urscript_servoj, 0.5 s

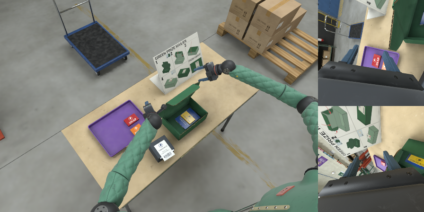R joints 36 54 -35 95 -109 47 100, 903 -406 223, 65 42 -63, -69 0 -72, 70. L joints 76 36 -94 99 -144 41 -14, 902 6 222, 66 -42 -62, -69 0 -73, 71. Torso joints 795. Base. Camera 335 470 1393, 39 -37 -84, -65 -76 3
servoj([0.6251, 0.9452, -0.6190, 1.6589, -1.9046, 0.8179, 1.7497]) # right
rq_move(94) # right
servoj([1.3267, 0.6201, -1.6342, 1.7352, -2.5154, 0.7184, -0.2362]) # left
rq_move(91) # left
set_torso([0.795])
set_base([0.000, 0.000, 0.0000])

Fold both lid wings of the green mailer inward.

servoj([0.5760, 0.9656, -0.6143, 1.7570, -1.9797, 0.7972, 1.8457]) # right
servoj([1.3011, 0.6086, -1.6235, 1.8024, -2.5988, 0.7837, -0.1660]) # left
set_torso([0.794])
set_base([0.000, 0.000, 0.0004])
